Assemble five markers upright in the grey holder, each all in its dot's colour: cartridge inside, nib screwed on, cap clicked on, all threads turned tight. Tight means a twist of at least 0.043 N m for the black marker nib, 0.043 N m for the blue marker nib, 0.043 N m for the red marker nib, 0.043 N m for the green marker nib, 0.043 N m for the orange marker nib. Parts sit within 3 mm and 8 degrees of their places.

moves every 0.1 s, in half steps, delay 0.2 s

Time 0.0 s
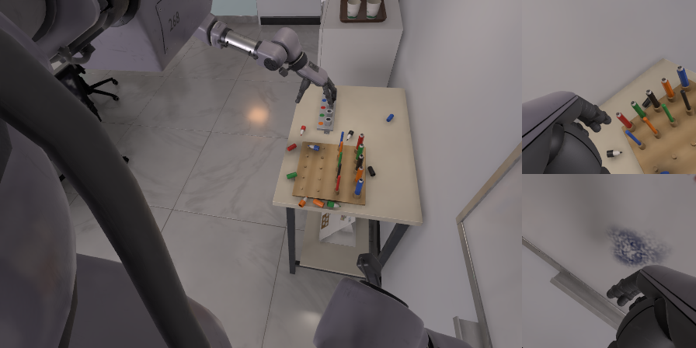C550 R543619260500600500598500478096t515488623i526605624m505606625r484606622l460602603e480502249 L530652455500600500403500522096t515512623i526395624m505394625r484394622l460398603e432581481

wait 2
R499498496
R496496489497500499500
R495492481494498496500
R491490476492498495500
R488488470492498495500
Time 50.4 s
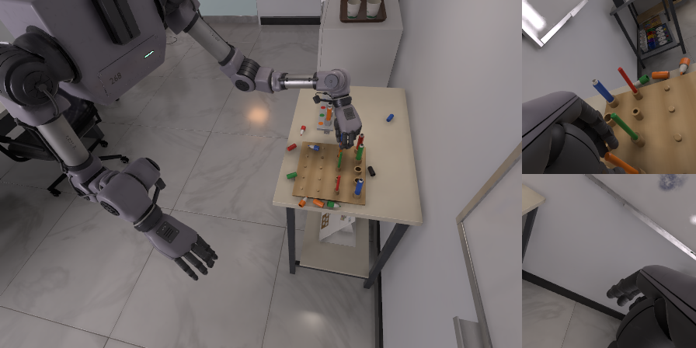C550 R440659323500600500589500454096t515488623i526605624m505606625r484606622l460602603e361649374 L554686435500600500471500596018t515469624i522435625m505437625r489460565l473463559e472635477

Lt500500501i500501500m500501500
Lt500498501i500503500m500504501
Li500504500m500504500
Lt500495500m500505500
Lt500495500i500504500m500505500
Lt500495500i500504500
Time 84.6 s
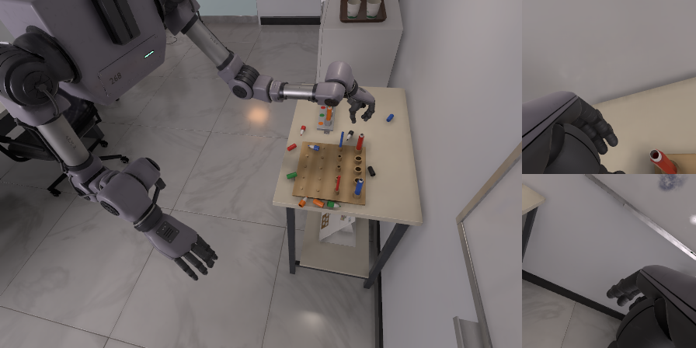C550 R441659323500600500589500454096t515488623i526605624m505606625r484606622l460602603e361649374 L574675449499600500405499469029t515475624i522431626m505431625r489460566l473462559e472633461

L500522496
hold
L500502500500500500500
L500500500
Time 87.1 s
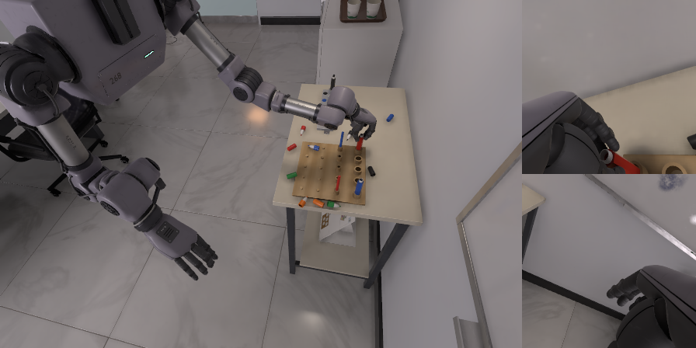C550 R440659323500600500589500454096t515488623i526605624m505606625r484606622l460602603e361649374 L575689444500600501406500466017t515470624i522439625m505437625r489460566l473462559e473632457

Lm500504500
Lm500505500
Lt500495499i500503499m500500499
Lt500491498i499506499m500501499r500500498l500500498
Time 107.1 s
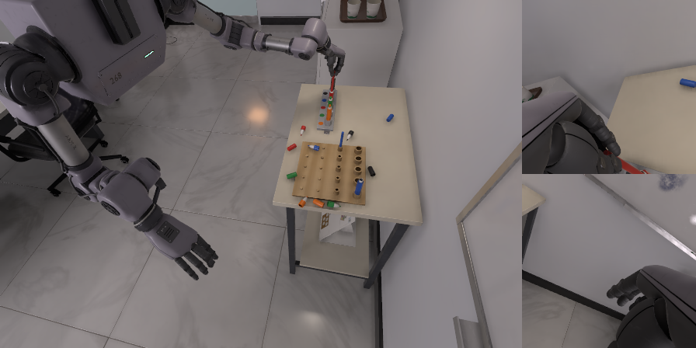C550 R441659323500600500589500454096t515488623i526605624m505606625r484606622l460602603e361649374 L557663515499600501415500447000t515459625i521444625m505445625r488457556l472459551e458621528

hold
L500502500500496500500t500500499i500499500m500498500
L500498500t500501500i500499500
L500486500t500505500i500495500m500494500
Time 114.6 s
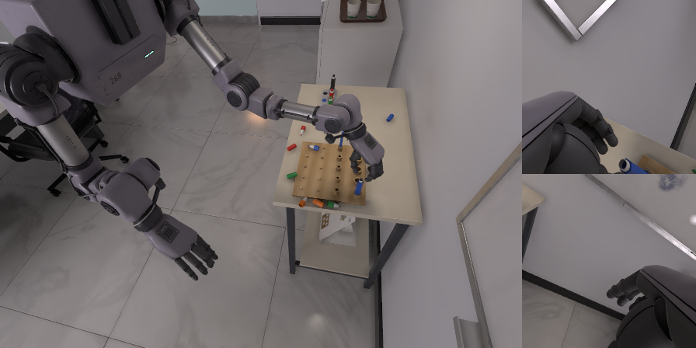C550 R441659323500600500589500454096t515488623i526605624m505606625r484606622l460602603e361649374 L562679391500600501427499569030t515476624i522431625m505431625r489460566l473463560e472626439

hold
hold
L500520500
L500538500
L500546500
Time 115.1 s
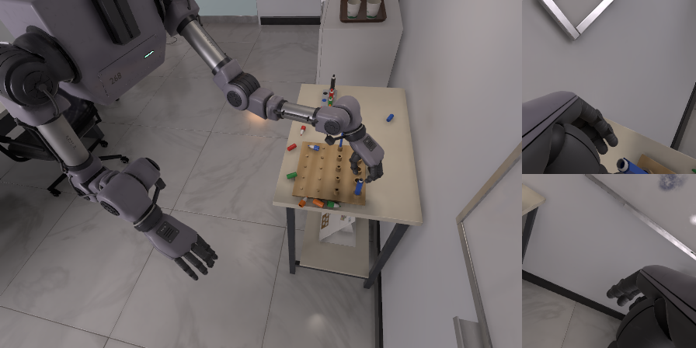C550 R440659323500600500589500454096t515488623i526605624m505606625r484606622l460602603e361649374 L562680391500600500427500568030t515476624i522431625m505431625r489460566l473463560e472626439

L500540500
L500524500
hold
hold
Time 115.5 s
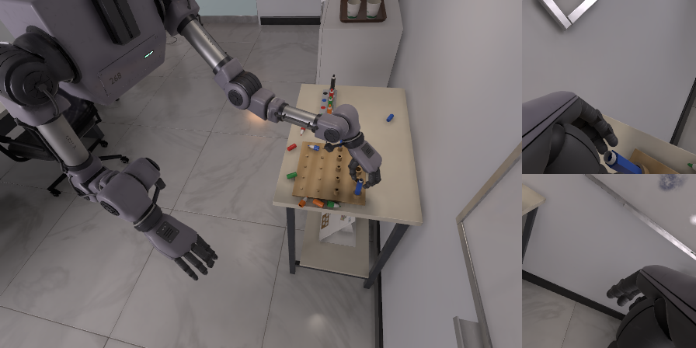C550 R441659323500600500589500454096t515488623i526605624m505606625r484606622l460602603e361649374 L562689392500600501427500568030t515476624i522431625m505431625r489460566l473463560e473625439

Lt500498500i500501500m500502500
Lt500495500i500505500m500505500
Lt500495500m500505500
Lt500495500i500505500m500505500
Lt500496500i500505500m500506500
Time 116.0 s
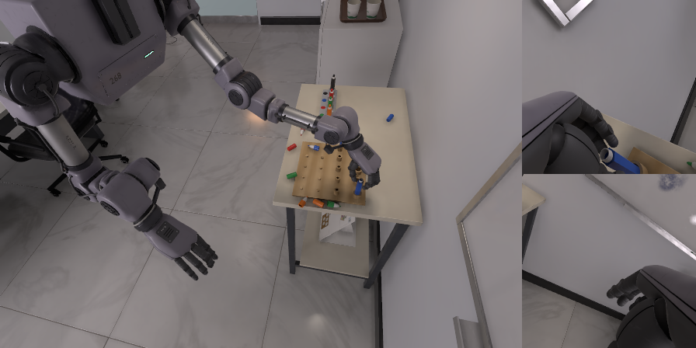C550 R440659323500600500589500454096t515488623i526605624m505606625r484606622l460602603e361649374 L562689392500600501427500568022t515472624i522435625m505435626r489460566l473463560e473625439

Lt500496500i500505500m500505500
Lt500496500i500505500m500506500
Lt500501500i499505500m500506500
L500502500t501496499i500502499m500502499
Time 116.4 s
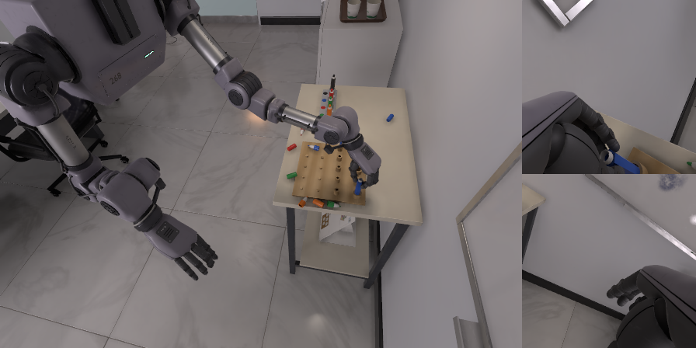C550 R441659323500600500589500454096t515488623i526605624m505606625r484606622l460602603e361649374 L562689391500600501427500568014t515469625i522439626m505440626r489460566l473463560e473625439

Lt501489496i500503498m500503497r500499498l500499498
Lt502484495i500503498m500503497r500500497l500500497
Lt501486496i500505498
L500496500t501489497i499507498m500505498r500500497l500500498
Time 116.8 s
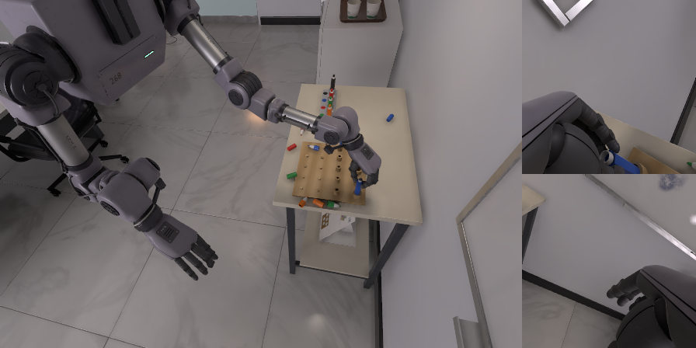C550 R441659323500600500589500454096t515488623i526605624m505606625r484606622l460602603e361649374 L562689391500600501427500568012t515468624i522440625m505442625r489460565l473462559e473625439

L500478500r500500497l500500498
L500460500498498501500l500500498
L501450504r500500497l500500498
L503452514500496500500
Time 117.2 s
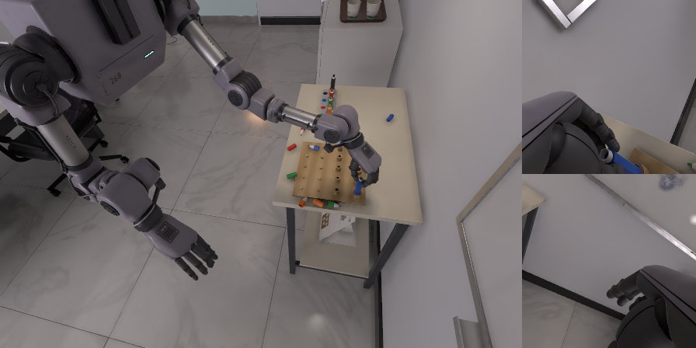C550 R440659323500600500589500454096t515488623i526605624m505606625r484606622l460602603e361649374 L562685391500600500427500568011t515466624i522440625m505442625r489460561l473463555e472625439

L510464541500492500500r500499497l500499498
L515480571500486500500
L520492602501478502500
L525498619501474502500t501489497i499508498r500499498l500499498
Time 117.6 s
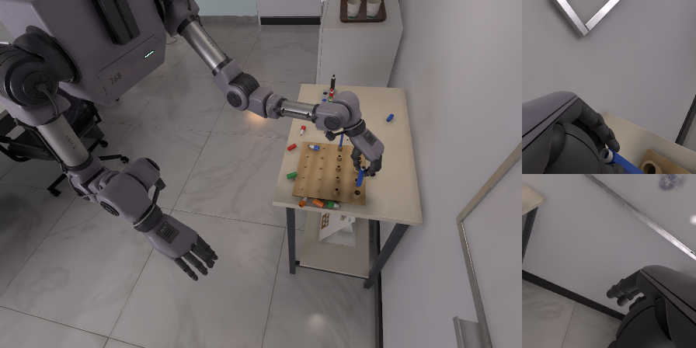C550 R441659323500600500589500454096t515488623i526605624m505606625r484606622l460602603e361649374 L564677399501600500423501563011t515466624i522440625m505442625r488459558l473462553e471629444

L527498629500472500500
L525496630500472500500
L522496629500472500500r500498499l500499499
L521496625500472500500
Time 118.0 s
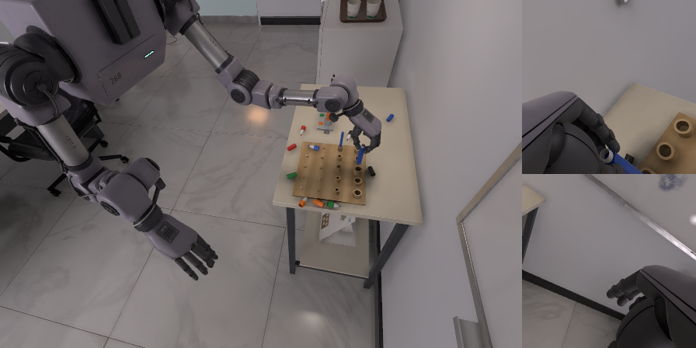C550 R441659323500600500589500454096t515488623i526605624m505606625r484606622l460602603e361649374 L569676426500600500412500547011t514467624i522440626m505442625r488458556l473461551e471634460

L520496628502472499500
L518496628502472499500
L515498632500472500500
L512498629500472500500
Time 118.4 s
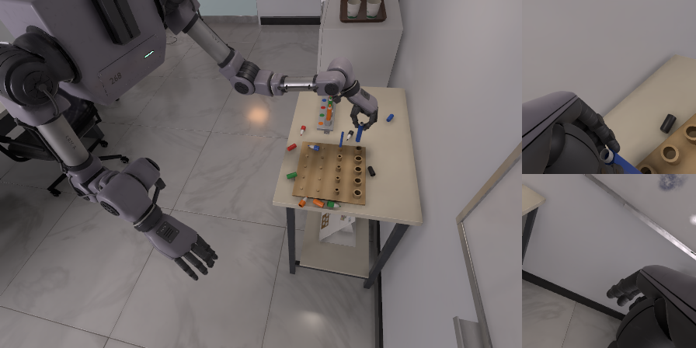C550 R440659323500600500589500454096t515488623i526605624m505606625r484606622l460602603e361649374 L574676453500600500404500528011t514467624i522440626m505442625r488457555l472460551e472635477

L509496627500472500500
L507496628500472500500
L504496632502470499500
L499496629502472499500
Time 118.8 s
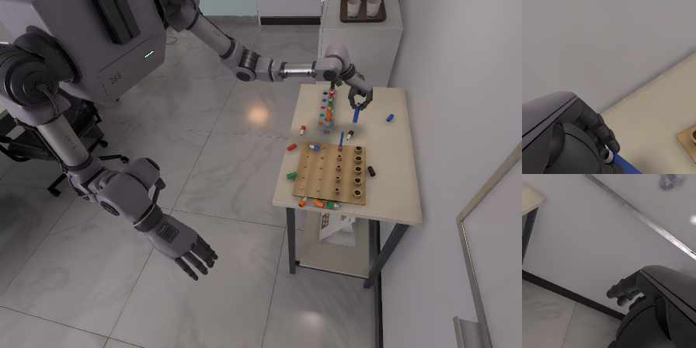C550 R440659323500600500589500454096t515488623i526605624m505606625r484606622l460602603e361649374 L576675480500600499400500508011t514467624i522440626m505442625r488457555l472460551e471632495

L486496628500472500500t503488496
L470498628500472500500
L454498623502472499500
L444498610500476500500
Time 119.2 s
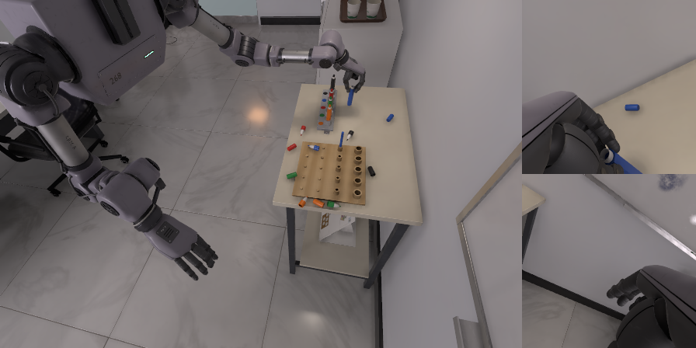C550 R441659323500600500589500454096t515488623i526605624m505606625r484606622l460602603e361649374 L574674503500600500401500490011t515467624i522440626m505442625r488457555l472460551e469628508

L445502590500480500500
L455508567501486502500i499509497
L472520539501492502500
L488528518500496500500t501487496
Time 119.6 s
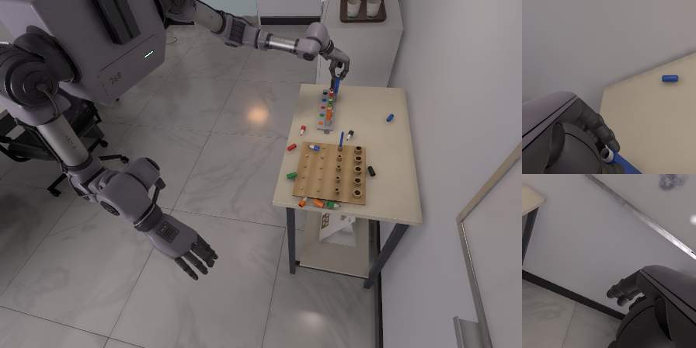C550 R440659323500600500589500454096t515488623i526605624m505606625r484606622l460602603e361649374 L562675526500600500404500473011t515466624i522440626m505442625r488457555l472460551e458617532

L495522504
hold
L500500500
hold
